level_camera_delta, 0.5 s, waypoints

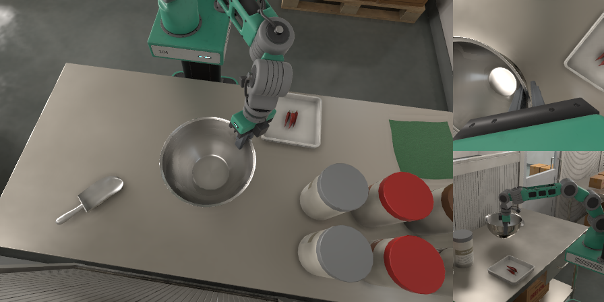R 55 691 316, -16 98 -11, 80 19 57, 14. Camera 836, 1 92 38, 100 -1 0

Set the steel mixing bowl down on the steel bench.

R465558462498496502486
